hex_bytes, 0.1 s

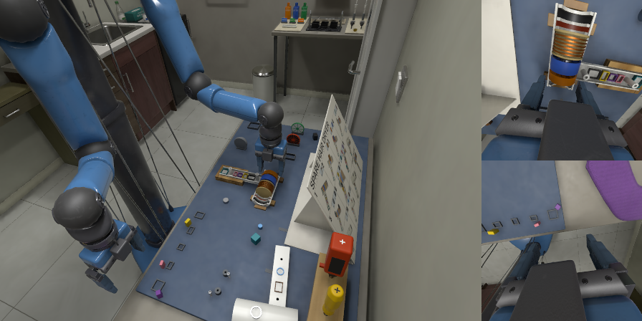R -319 584 292, 0 100 0, -35 0 -94, 94. L 55 654 659, 1 100 0, -93 1 36, 62. Base. Camera 1566, -5 68 74, 100 8 0

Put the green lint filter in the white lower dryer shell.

8008008008008008000006DA7E37AA800800800569800800800
